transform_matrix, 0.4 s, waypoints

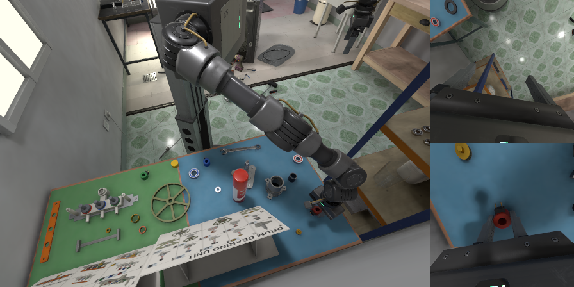R 628 -341 19, 0 0 -100, -77 64 0, 33. L 563 288 384, 0 0 -100, 0 100 0, 110. Base. Camera 385 -710 852, -27 52 -81, 92 38 -6
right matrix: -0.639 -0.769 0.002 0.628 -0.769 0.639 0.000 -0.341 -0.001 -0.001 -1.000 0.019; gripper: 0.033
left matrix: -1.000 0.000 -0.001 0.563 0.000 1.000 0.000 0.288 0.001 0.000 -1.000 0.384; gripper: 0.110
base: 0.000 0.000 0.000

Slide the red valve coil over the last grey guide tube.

right matrix: -0.638 -0.770 0.006 0.628 -0.770 0.638 0.002 -0.342 -0.005 -0.003 -1.000 0.025; gripper: 0.000
